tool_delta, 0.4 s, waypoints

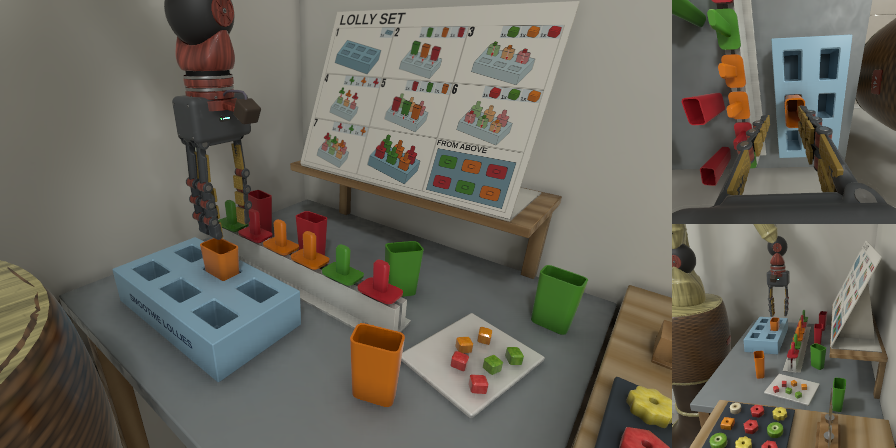R -166 247 560, 1 100 -1, -64 0 -77, 47. Camera 394, 0 42 91, 100 -1 0

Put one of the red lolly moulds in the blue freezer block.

R508346497500500499504
